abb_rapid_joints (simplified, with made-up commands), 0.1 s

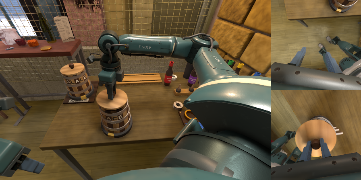R joints 86 58 -81 112 -86 92 17, 424 -236 1083, 0 10 -100, 59 -81 -8, 25. L joints 82 32 -73 125 88 -99 36, 344 67 1100, 6 -10 -99, -82 -57 1, 60. Torso joints 489. Base. Head -43 41. Camera 91 -57 1425, 55 -51 -66, -68 -73 0
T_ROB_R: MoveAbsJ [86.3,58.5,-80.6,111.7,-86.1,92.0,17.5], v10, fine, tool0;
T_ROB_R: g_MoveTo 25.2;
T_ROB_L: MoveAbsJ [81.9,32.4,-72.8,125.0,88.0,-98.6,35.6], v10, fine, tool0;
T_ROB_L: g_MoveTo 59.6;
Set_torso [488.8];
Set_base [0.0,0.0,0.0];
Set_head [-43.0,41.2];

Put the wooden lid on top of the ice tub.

T_ROB_R: MoveAbsJ [86.0,57.9,-80.8,110.9,-86.0,92.1,17.3], v40, fine, tool0;
T_ROB_R: g_MoveTo 0.0;
Set_base [0.1,0.1,0.0];
Set_head [-42.9,41.2];
